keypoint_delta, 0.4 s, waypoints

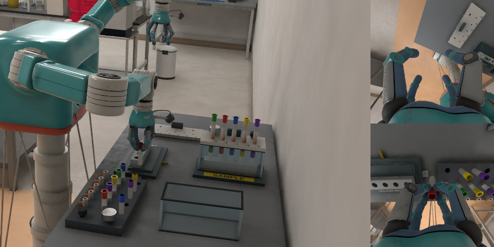R -92 605 1359, 0 100 0, -81 0 -58, 11, tips 0 -12 122, 11 0 123, 0 12 122, -13 0 123. L -78 387 1970, -1 100 0, 89 1 -46, 71, tips 0 42 123, 42 0 123, 0 -42 123, -42 0 123. Base. Camera 1555, 3 36 93, 100 -8 0

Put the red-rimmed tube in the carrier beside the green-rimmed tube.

R497497667493500494510500505t500512493i481500489m500481488r520500488 L500500500504500498496500502t500501500i500500500m500500500r499500500 B500500500
